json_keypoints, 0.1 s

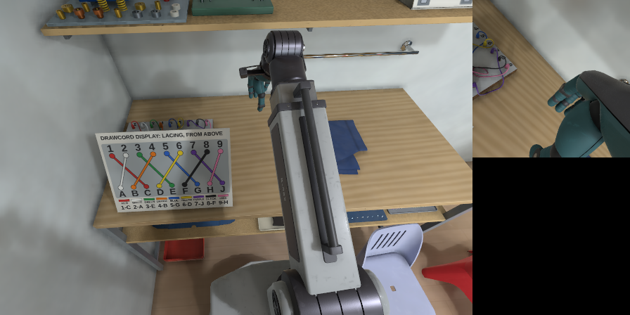R 589 56 1148, -10 -1 -99, 98 17 -10, 59, tips 15 10 122, 21 85 123, 4 85 122, -13 85 119, -28 86 105. Base. Head -5 53. Camera 27 165 1606, 60 -5 -80, -8 -100 0
{"arm": {"points": [601.2, 57.0, 1267.5, 549.9, 49.3, 1152.3, 627.6, 62.9, 1144.0], "thumb": [14.9, 10.4, 122.0], "index": [20.7, 84.8, 122.6], "middle": [4.2, 84.8, 122.5], "ring": [-12.6, 85.4, 119.3], "little": [-27.6, 86.1, 105.2]}, "base": [0.0, 0.0, 0.000], "head": [-0.081, 0.929]}

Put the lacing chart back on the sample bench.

{"arm": {"points": [600.5, 7.2, 1261.8, 551.2, -1.0, 1145.7, 629.2, 12.2, 1138.8], "thumb": [14.9, 10.8, 121.9], "index": [20.7, 84.4, 122.6], "middle": [4.3, 84.6, 122.5], "ring": [-12.6, 85.0, 119.3], "little": [-27.5, 85.7, 105.3]}}
